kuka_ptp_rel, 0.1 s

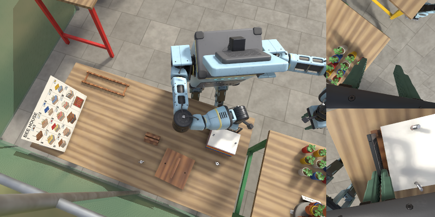R joints 115 8 -95 109 -85 84 34, 345 34 190, 0 -1 -100, 91 -41 0, 5. L joints 133 74 -94 112 -76 105 -50, 396 400 323, 1 0 -100, -100 -1 -1, 54. Torso joints 472. Base. Camera 691 -351 1540, -34 -1 -94, 6 100 -3

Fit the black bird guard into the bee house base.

R: PTP_REL {A1 -0.07, A2 -0.04, A3 -0.08, A4 -0.01, A5 -0.09, A6 -0.07, A7 0.03}
R: GRIP(0.2)
